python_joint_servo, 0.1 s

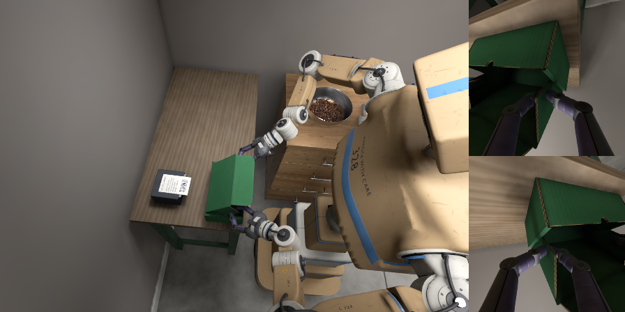R joints 49 52 -102 117 22 -39 -13, 431 -169 958, 74 41 -53, -33 91 25, 0, tips 0 -7 145, 0 7 147. L joints 74 20 -133 109 28 -59 13, 432 41 959, 73 -43 -54, 35 90 -25, 0, tips 0 5 145, 0 -9 146. Torso joints 617. Base. Camera 430 305 1856, 2 -49 -87, -100 -9 3
right.servo_j([0.859, 0.908, -1.783, 2.043, 0.377, -0.679, -0.228])
right.gripper.move(0.000)
right.move_thumb(0.000, -0.007, 0.145)
right.move_index(0.000, 0.007, 0.147)
left.servo_j([1.290, 0.349, -2.316, 1.909, 0.485, -1.021, 0.227])
left.gripper.move(0.000)
left.move_thumb(0.000, 0.005, 0.145)
left.move_index(0.000, -0.009, 0.146)
torso.move(0.617)
base.move(0.000, 0.000, 0.000)

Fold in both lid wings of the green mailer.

right.servo_j([0.859, 0.907, -1.783, 2.040, 0.378, -0.675, -0.227])
right.move_thumb(0.000, -0.006, 0.144)
right.move_index(0.000, 0.004, 0.145)
left.servo_j([1.290, 0.347, -2.319, 1.902, 0.489, -1.013, 0.223])
left.move_thumb(0.000, -0.009, 0.137)
left.move_index(0.000, 0.015, 0.133)
